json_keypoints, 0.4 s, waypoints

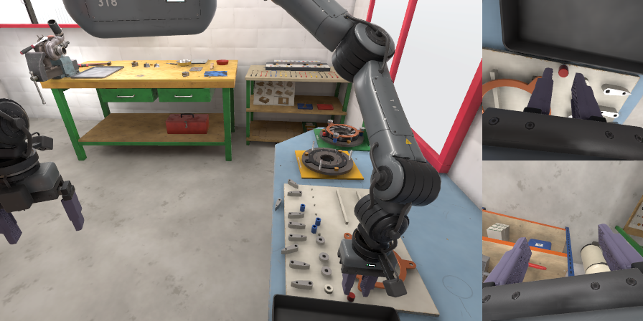R 307 -243 259, 0 0 -100, 0 100 0, 94. L 492 337 72, 0 0 -100, -42 -91 0, 28. Base. Camera 753 -5 613, -82 25 -52, 30 95 -1
{"right": {"points": [307.5, -242.9, 378.9, 307.5, -299.9, 259.0, 307.5, -185.9, 258.9]}, "left": {"points": [492.2, 336.3, 191.8, 481.9, 314.7, 71.7, 502.1, 358.8, 71.8]}, "base": [0.0, 0.0, 0.000]}

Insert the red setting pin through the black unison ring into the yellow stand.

{"right": {"points": [307.5, -242.8, 378.9, 307.4, -299.8, 258.9, 307.5, -185.8, 258.9]}, "left": {"points": [490.3, 334.7, 162.0, 480.1, 313.3, 41.9, 500.6, 357.2, 42.1]}, "base": [-0.1, 0.0, 0.000]}
